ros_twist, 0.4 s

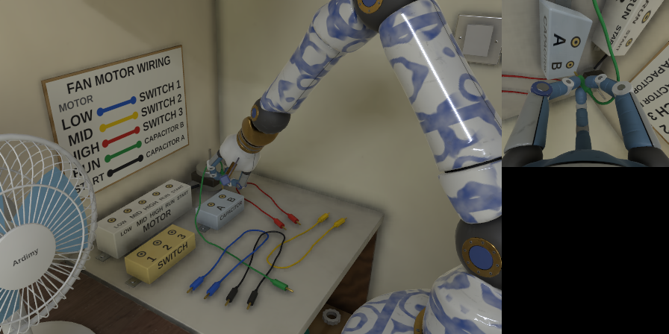R 637 -203 103, 61 -19 -77, 75 -18 64, 10, tips 0 -17 146, 12 1 144, -10 -3 142. Base. Camera 74 531 586, 49 -75 -45, -83 -55 0

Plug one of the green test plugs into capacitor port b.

twist: {linear: {x: 0.001, y: 0.000, z: -0.004}, angular: {x: 0.00, y: 0.00, z: 0.00}}
gripper: {position: 0.009}
thumb: {thumb_x: 0.000, thumb_y: 0.000, thumb_z: 0.000}
index: {index_x: 0.000, index_y: 0.000, index_z: 0.000}
middle: {middle_x: 0.000, middle_y: 0.000, middle_z: 0.000}
cmd_vel: {linear: {x: 0.000, y: 0.000}, angular: {z: 0.000}}
